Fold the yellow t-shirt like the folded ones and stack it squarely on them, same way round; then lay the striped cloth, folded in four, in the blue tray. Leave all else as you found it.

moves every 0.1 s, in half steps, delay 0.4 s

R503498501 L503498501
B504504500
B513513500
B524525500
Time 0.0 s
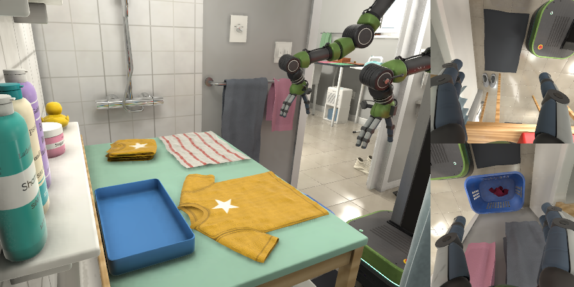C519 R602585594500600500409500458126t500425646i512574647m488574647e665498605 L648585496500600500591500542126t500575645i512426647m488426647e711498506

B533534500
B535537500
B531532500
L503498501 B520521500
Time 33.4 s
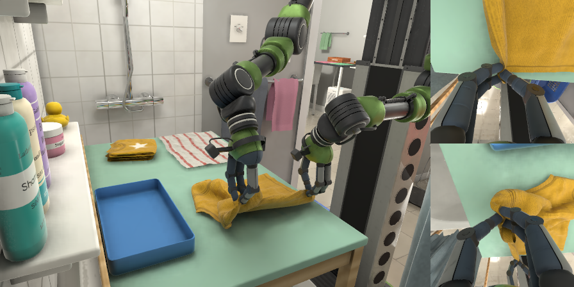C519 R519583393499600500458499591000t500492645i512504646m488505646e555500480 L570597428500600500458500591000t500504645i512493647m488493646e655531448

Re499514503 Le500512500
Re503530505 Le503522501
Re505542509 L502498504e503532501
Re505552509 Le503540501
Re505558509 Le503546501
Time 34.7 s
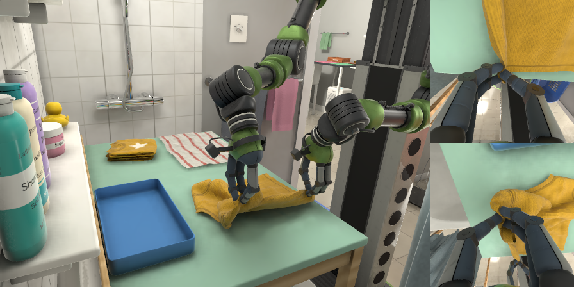C519 R519583393499600500458500591000t500492645i512504646m488505646e557519483 L570597428500600500459500591000t500504645i512493647m488493646e655545448

Re496540497 Le494544496
Re496530497 Le494536496
R499500503 L501500502
Re496514497 Le496518497
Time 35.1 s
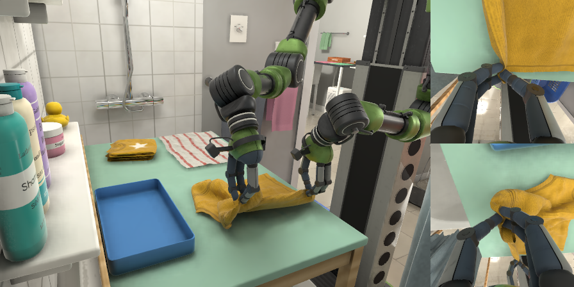C519 R519583393499600500458500591000t500492645i512504646m488505646e557528483 L570597428500600500459500591000t500504645i512493647m488493646e655554448

hold
hold
R501498502
hold
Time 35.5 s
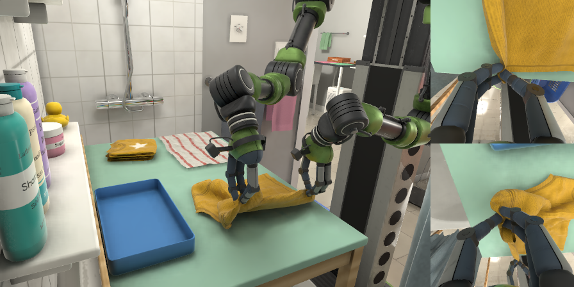C519 R519583393499600500458500591000t500492645i512504646m488505646e557532483 L570597428500600500459500591000t500504645i512493647m488493646e654558448

hold
R505510493497504499500 L504504498
R510520484495508498500 L505508493
R514530475493510499500 L508510489
R515532472491512500500 L509510487
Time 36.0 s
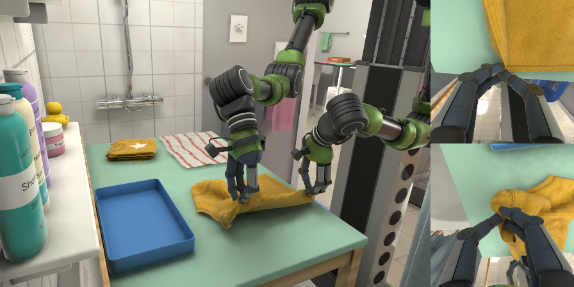C519 R519583393499600500458500591000t500492645i512504646m488505646e557532483 L570597428500600500459500591000t500504645i512493647m488493646e654559448

R514534470491512500500 L509510487
R514534470491512500500 L509510487
R514534470491510500500 L509510487497498499500
R516534469489510501500 L509510487
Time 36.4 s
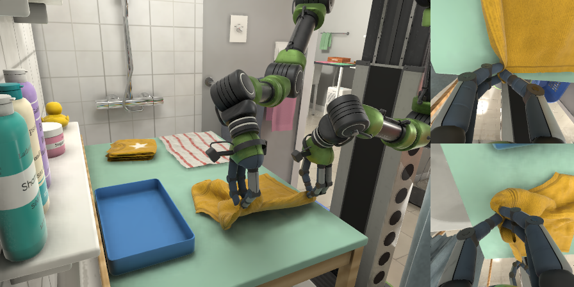C519 R521586390500600498461502592000t500492645i512504646m488505646e558532482 L571598426500600500459500591000t500504645i512493647m488493646e654559448

R514534470489510501500 L509510487
R514534470489512501500 L509512487
R515532472491512500500 L509512487500500500500
R515532472491510500500 L509510487
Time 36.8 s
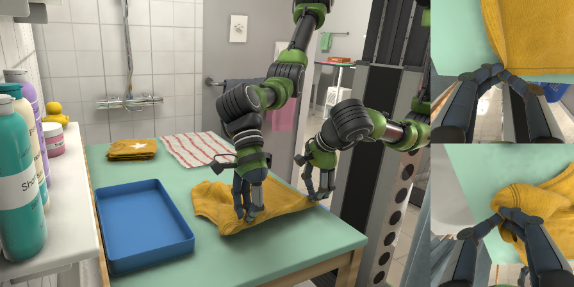C519 R523592385500600494467506594000t500492645i512504646m488505646e559532481 L572599424500600500458500591000t500504645i512493647m488493646e654559449

R511522481493508499500 L506506490
R506512490
hold
hold
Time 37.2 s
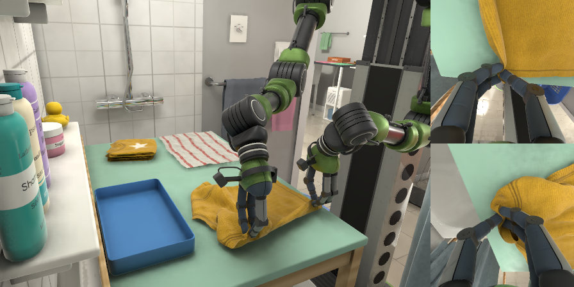C519 R525597380499599489472511596000t500492645i512504646m488505646e560531479 L573601421500600500458500591000t500504645i512493647m488493646e653559450

hold
R501500502
R501502502t500525485i500481489m500482490
R500508500t500505495i500500497m500500497
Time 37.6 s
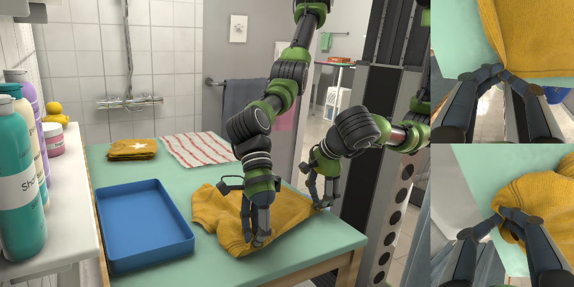C519 R526600378499599486475513596000t500492645i512504646m488505646e560530479 L573602420500600500458500591000t500504645i512493647m488493646e653559450

R500510500499498503500t500484500i500520500m500519500
R500512500t500477501i500524501m500524501
Rt500473502i500527501m500525501
Rt500485501i500515500m500514500
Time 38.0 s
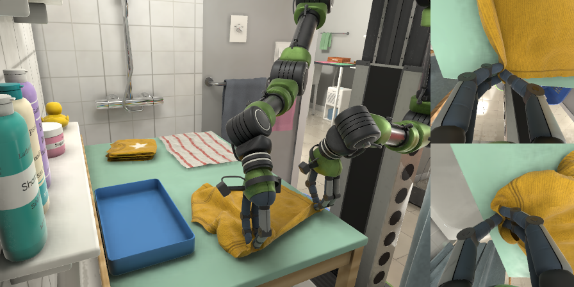C519 R526601378500599486475513596000t500492644i512504646m488505646e560530478 L573602420500600500458500591000t500504645i512493647m488493646e653559450

Rt500495500i500506500m500505500
Rt500501500
Ri500499500
hold
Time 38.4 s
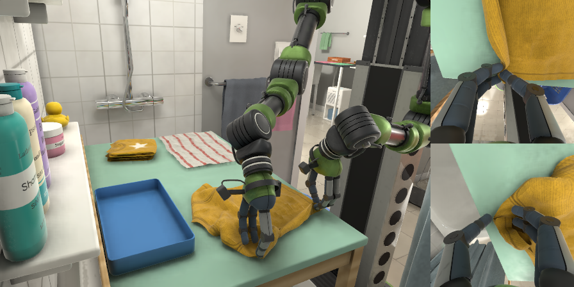C519 R526602378499599486474513596045t500468645i512530647m488530646e560529478 L573602420500600500458500591000t500504645i512493647m488493646e653559450

hold
R502494504
R500478504502498499500
R496460506503496501500
R494448510504496500500
R491444513505494502500
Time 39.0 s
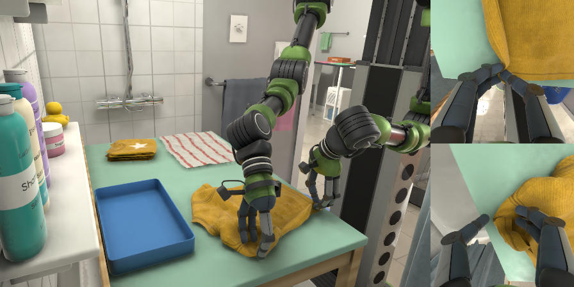C519 R526602378499599486474513596044t500469645i512530647m488530647e560529478 L573602420500600500458500591000t500504645i512493647m488493646e653559450

R489450519507492501500
R487454522509492500500
R482460527509490500500
R480462531508490498500
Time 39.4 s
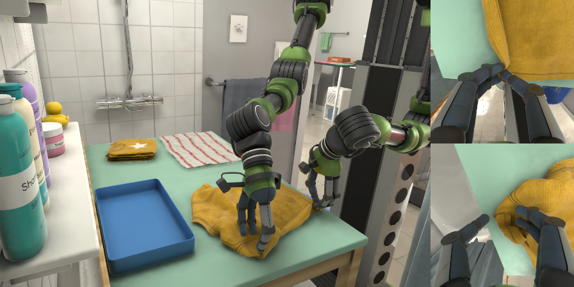C519 R525596379499599488472511595044t500469645i512530647m488530647e560530479 L573602420500600500458500591000t500504645i512493647m488493646e653559450

R474466538508490498500
R470466542506490499500
R466470548507490501500
R465474554507490501500
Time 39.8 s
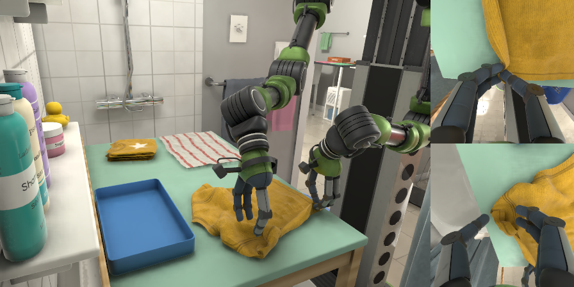C519 R523590382499600492467507594044t500469645i512530647m488530647e559530479 L573602420500600500458500591000t500504645i512493647m488493646e653559450

R460480558509490500500
R458486559509490500500
R469490545
hold
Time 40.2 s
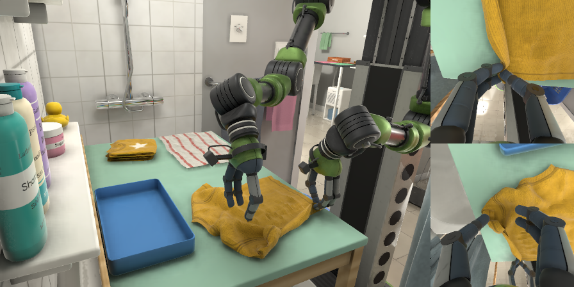C519 R518585389499600496462504593044t500469645i512530647m488530647e556531482 L573602420500600500458500591000t500504645i512493647m488493646e653559450

hold
hold
hold
hold
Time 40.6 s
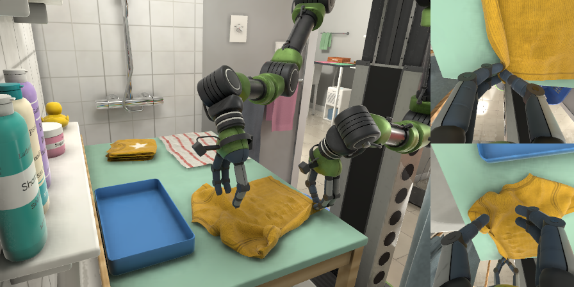C519 R512583396500600499458500591044t500469645i512530647m488530647e554532484 L573602420500600500458500591000t500504645i512493647m488493646e653559450

hold
R500498504
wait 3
R503518505500498500500
R505538506500496500500
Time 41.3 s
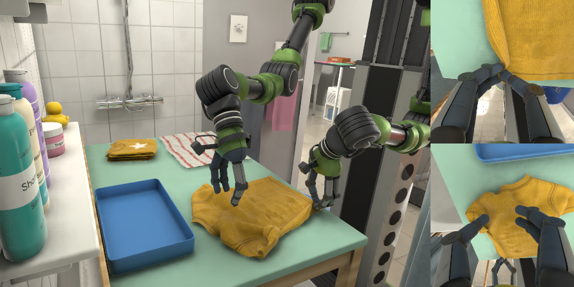C519 R512583397500600500458500591044t500469645i512530647m488530647e554532484 L573602420500600500458500591000t500504645i512493647m488493646e653559450

R509556509500494500500
R511564508
R511566508500494500500
R511566508
R511564508500494500500
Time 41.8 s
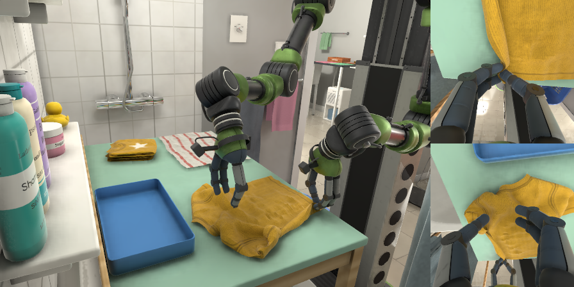C519 R512586397500600500457500590044t500469645i512530647m488530647e554532485 L573602420500600500458500591000t500504645i512493647m488493646e653559450

R511560508
R508544507
hold
hold
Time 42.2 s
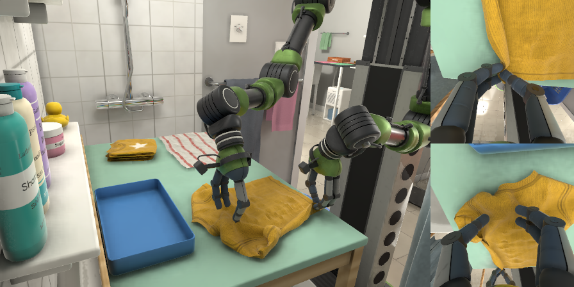C519 R514597398500600500455500589044t500469645i512530647m488530647e554533485 L573602420500600500458500591000t500504645i512493647m488493646e653559450

hold
hold
hold
hold
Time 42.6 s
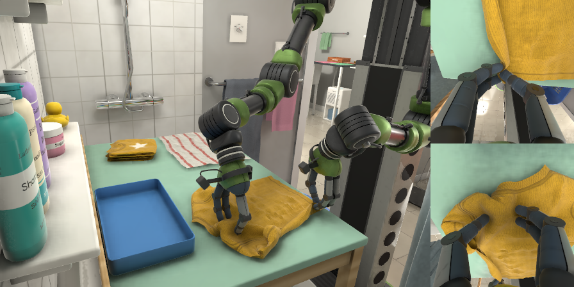C519 R515604399500600500453500589044t500469645i512530647m488530647e554533485 L573602420500600500458500591000t500504645i512493647m488493646e653559450

R501500502
hold
R501502502
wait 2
R502502504
hold
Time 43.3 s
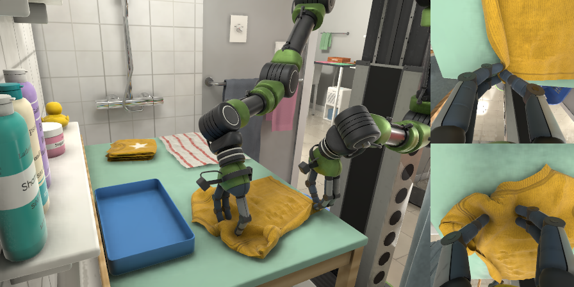C519 R515604399500600500453500588044t500469645i512530647m488530647e554533485 L573602420500600500458500591000t500504645i512493647m488493646e653559450

hold
R501500502
hold
hold
hold
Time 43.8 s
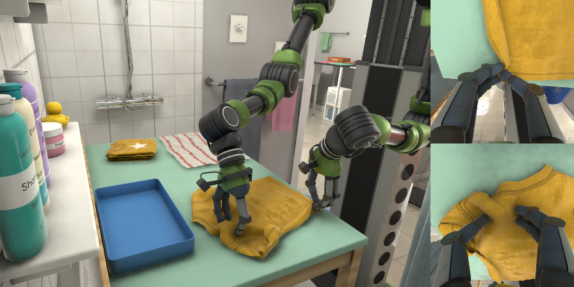C519 R515605399500600500453500588044t500469645i512530647m488530647e554533485 L573602420500600500458500591000t500504645i512493647m488493646e653559450

Rt500496500i500504500m500504500
R498498501t500492500i500508500m500508500
R494500501m500507500
R490502498
R490502498
R490502498
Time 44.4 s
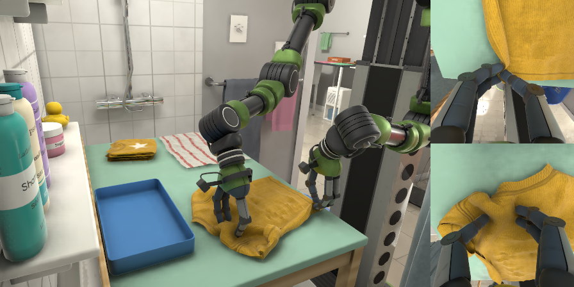C519 R515605399500600500453500588050t500466645i512533647m488533647e554532485 L573602420500600500458500591000t500504645i512493647m488493646e653559450

R490502498
R488502499
R487502497m500501500
R487500497
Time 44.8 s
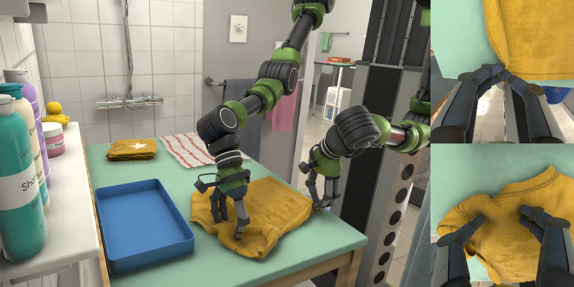C519 R513605398500600500453500588059t500461645i512537646m488537646e553530483 L573602420500600500458500591000t500504645i512493647m488493646e653559450

R490500498
R490500498
R490500498
hold
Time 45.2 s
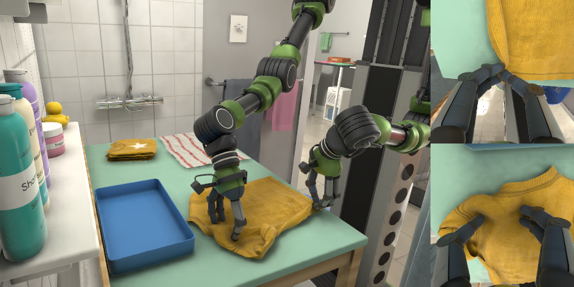C519 R511606397500600500454500589059t500461645i512538646m488537646e551527482 L573602420500600500458500591000t500504645i512493647m488493646e653559450

hold
hold
hold
R502482504m500501501
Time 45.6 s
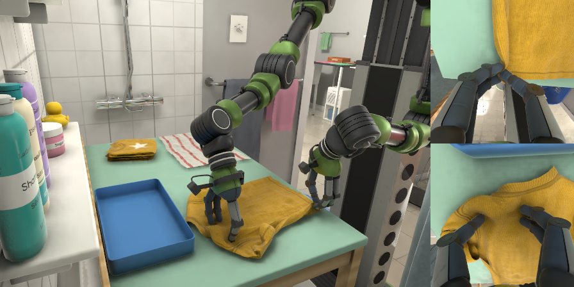C519 R510606397500600500454500589059t500461645i512538646m488538646e549525480 L573602420500600500458500591000t500504645i512493647m488493646e653559450

R502464504499498498500
R504450503
R506446504m500499500
R513448500500500500500
R519450493498502501500
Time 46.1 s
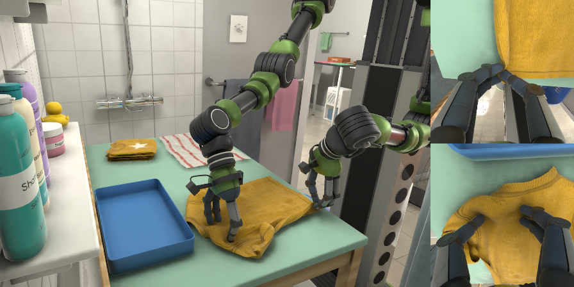C519 R510605397500600500453500589060t500461645i512538646m488538647e549526481 L573602420500600500458500591000t500504645i512493647m488493646e653559450

R529454483498504501500
R541458475500504500500
R554458461500506500500
R565460451
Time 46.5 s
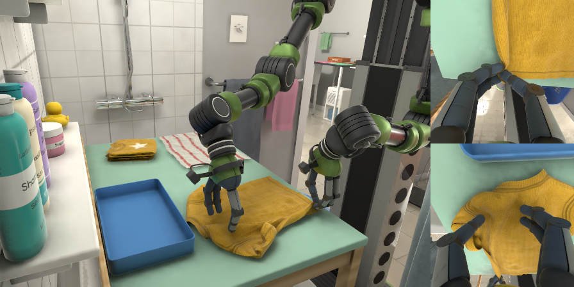C519 R510597396500600500453500588060t500461645i512538646m488538647e551529482 L573602420500600500458500591000t500504645i512493647m488493646e653559450

R577464443500506500500
R579468440
R562478455
hold
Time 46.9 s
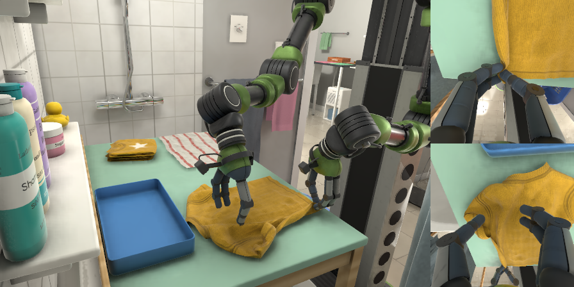C519 R517591392500600500455500589060t500461645i512538646m488538647e555529481 L573602420500600500458500591000t500504645i512493647m488493646e653559450

hold
R504496500
hold
hold
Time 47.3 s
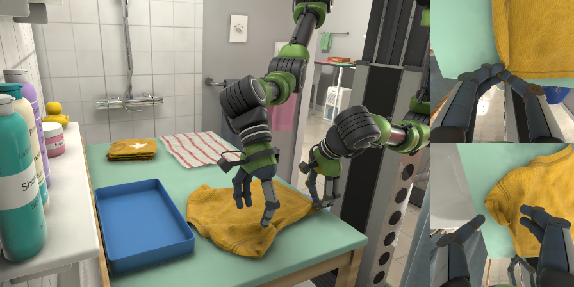C519 R527586383500600500457500590060t500461645i512538646m488538647e559527476 L573602420500600500458500591000t500504645i512493647m488493646e653559450

hold
hold
hold
hold
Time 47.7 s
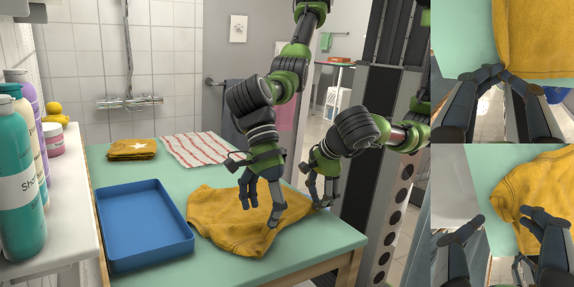C519 R528586382500600500457500590060t500461645i512538646m488538647e559527476 L573602420500600500458500591000t500504645i512493647m488493646e653559450

hold
R500510500t500507500i500493500m500492499
R499522498500498500500t500502500i500499500m500499499
R500532496t500509499i500493499m500493499
R501536497500496500500t500503500i500497500m500497500
R501538497t500505500i500495500m500495500
R501538497498496501500t500504501i500496501m500496501
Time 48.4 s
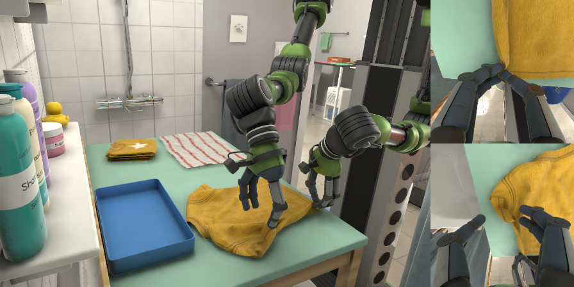C519 R528587382500600500457500590052t500465645i512535647m488534646e559526476 L573602420500600500458500591000t500504645i512493647m488493646e653559450

R500536496498496501500t500504500i500495500m500496500
R500538496t500502500i500498500m500499500
R500538496500496500500t500514496i500489497m500489497
R502538495500496500500t500502500i500498500m500498500
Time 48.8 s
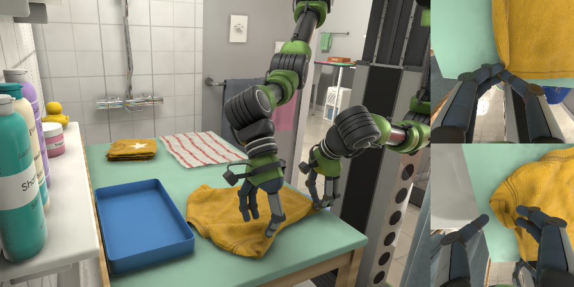C519 R528593381500600500455500590044t500469645i512530646m488530646e558524474 L573602420500600500458500591000t500504645i512493647m488493646e653559450

R501532497t500509498i500493499m500493499e476400447
R501520502t500494502i500503502m500503502e478406453
Ri500502501m500502501e485432470
R502502508
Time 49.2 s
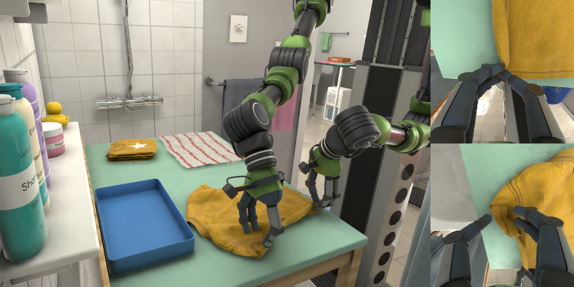C519 R528600380500600500454500589028t500479644i512523645m488523645e556517470 L573602420500600500458500591000t500504645i512493647m488493646e653559450

hold
hold
hold
hold
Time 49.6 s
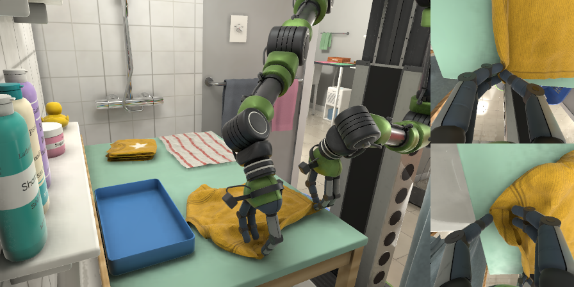C519 R528602380500600500453500588034t500474645i512525647m488525647e553505464 L573602420500600500458500591000t500504645i512493647m488493646e653559450

hold
hold
R502498504
R503500505
R503502505
R504502507
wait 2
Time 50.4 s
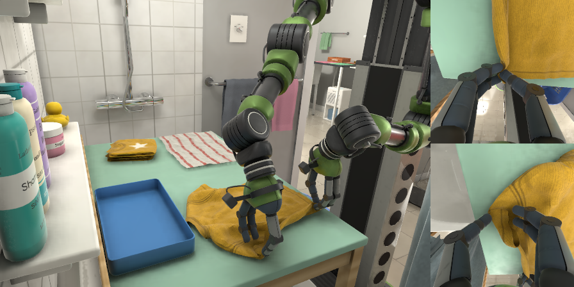C519 R528603380500600500453500588036t500473646i512525647m488526647e554506464 L573602420500600500458500591000t500504645i512493647m488493646e653559450

hold
Re506528512
Re509538518
hold
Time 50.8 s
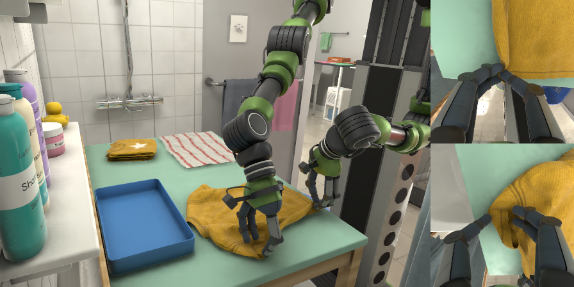C519 R528603380500600500453500588036t500473646i512525647m488526647e554506464 L573602420500600500458500591000t500504645i512493647m488493646e653559450

R502498504
R501498502
hold
Re504524507
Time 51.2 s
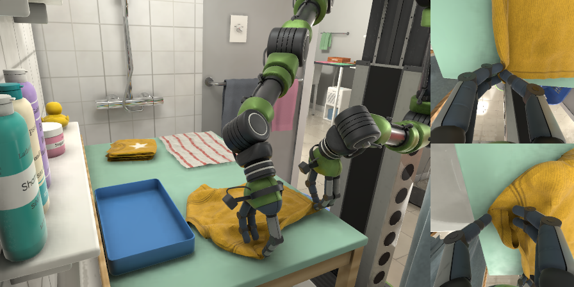C519 R528603380500600500453500588036t500473646i512525647m488526647e555510466 L573602420500600500458500591000t500504645i512493647m488493646e653559450

Re507538514
Re509544518
Re507538514
Re505532511
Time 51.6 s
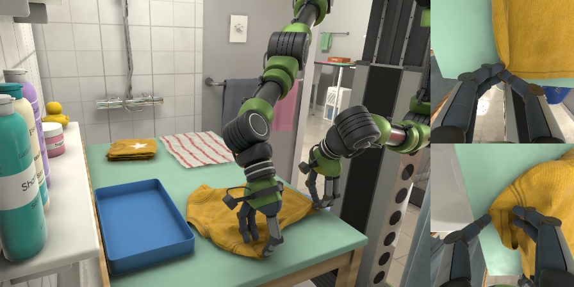C519 R528603380500600500453500588036t500473646i512525647m488526647e554510466 L573602420500600500458500591000t500504645i512493647m488493646e653559450

Re505530509
hold
Re504526507 Le497514499
hold
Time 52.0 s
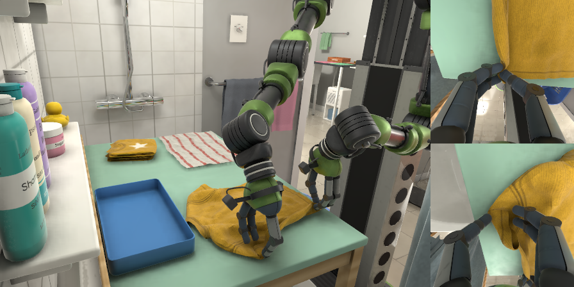C519 R528603380500600500453500588036t500473646i512525647m488526647e556517468 L573602420500600500458500591000t500504645i512493647m488493646e653561450

Re504526507 Le496516497
hold
Re502522504 Le496514497
hold
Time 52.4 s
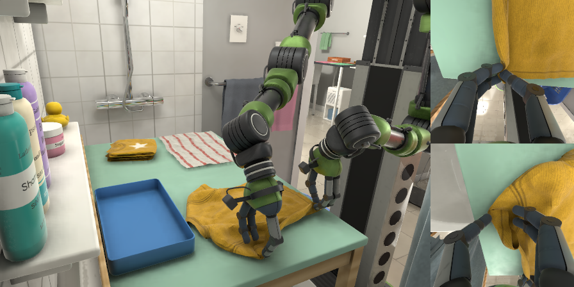C519 R528603380500600500453500588036t500473646i512525647m488526647e556522470 L573602420500600500458500591000t500504645i512493647m488493646e652563449

Re502516504
hold
hold
hold
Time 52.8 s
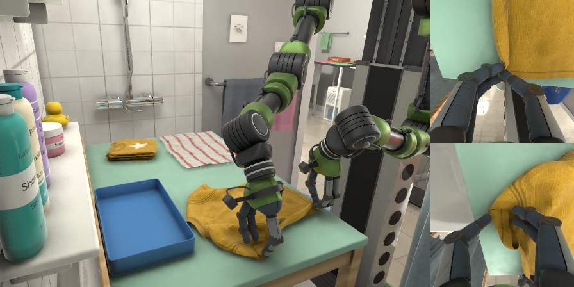C519 R528603380500600500453500588036t500473646i512525647m488526647e557525471 L573602420500600500458500591000t500504645i512493647m488493646e652565449

hold
hold
hold
R500500504
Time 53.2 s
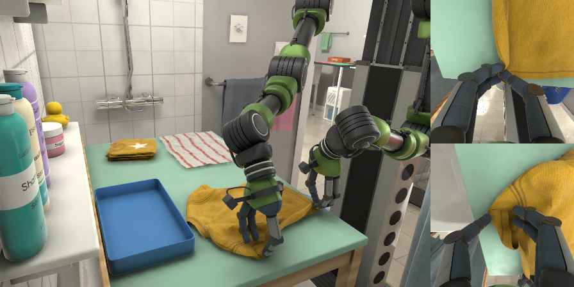C519 R528603380500600500453500588036t500473646i512525647m488526647e557527471 L573602420500600500458500591000t500504645i512493647m488493646e652566449

R498504505501498502500
R497506508
R497506508e497504499
hold
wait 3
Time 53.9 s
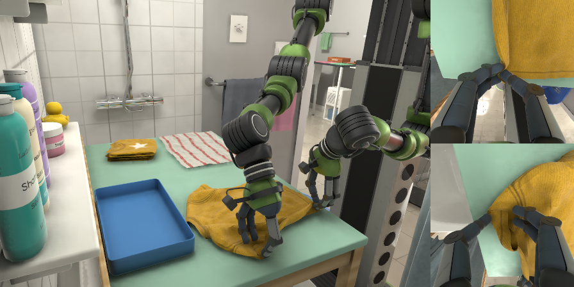C519 R528604380500600500452500588036t500473646i512525647m488526647e557526471 L573602420500600500458500591000t500504645i512493647m488493646e652566449

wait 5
R502500504
R502502504
R502504504
R502506504
R502506504
R502508504
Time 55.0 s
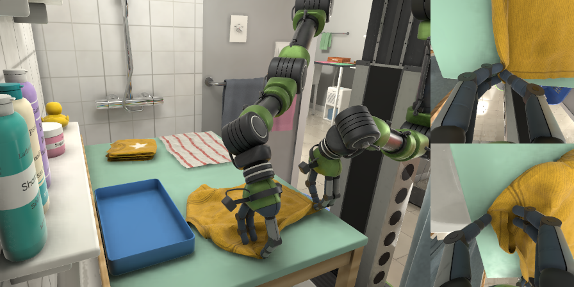C519 R528605381500600500452499588036t500473646i512525647m488526647e557527471 L573602420500600500458500591000t500504645i512493647m488493646e652567449

R502508504
Li500524486
R502506504 L501500502
Ri500501500
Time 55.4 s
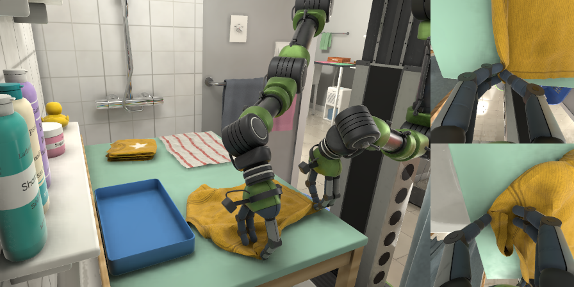C519 R528606381500600500452499588036t500473646i512525647m488525647e557527471 L573602420500600500458500591000t500504645i512493647m488493646e652567449

R502504504
hold
hold
hold
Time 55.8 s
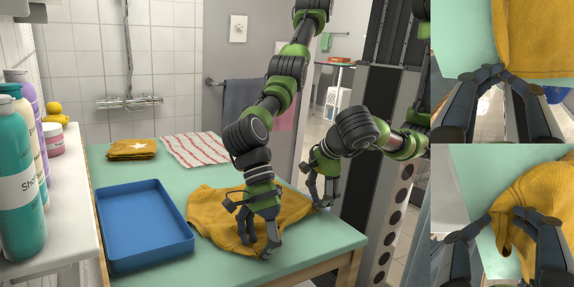C519 R528606381499600501452499588036t500473646i512526646m488526646e557526470 L573602420500600500458500591000t500504645i512493647m488493646e652567449

R501504506t500505500i500496501m500496501
R499504507m500496500
R498504510t500505500i500496500m500495500
R499504512t500505500i500495500m500495500
R499504512t500505500i500495500m500495500
R499504512t500505500i500495500m500495500
R499504512t500505500i500495500m500495500
